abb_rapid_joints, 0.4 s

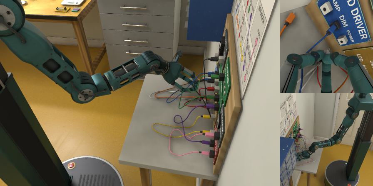R joints -28 16 83 10 -53 79, 616 209 59, 83 -16 -53, 9 -90 42, 1, tips 0 -13 152, 0 0 147, -11 6 153. Torso joints 703. Camera 447 -539 746, -6 72 -69, 100 3 -6
MoveAbsJ [-27.5,16.5,83.4,9.8,-53.2,78.5], vmax, fine, tool0;
g_MoveTo 0.6;
Set_thumb [0.0,-13.1,152.4];
Set_index [0.2,0.1,147.0];
Set_middle [-10.9,6.3,152.6];
Set_torso [703.3];

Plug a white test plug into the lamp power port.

MoveAbsJ [-29.2,13.9,97.8,14.8,-56.2,84.4], vmax, fine, tool0;
g_MoveTo 0.0;
Set_thumb [0.0,-0.4,145.5];
Set_index [-5.6,-3.0,142.6];
Set_middle [5.7,-3.4,141.6];
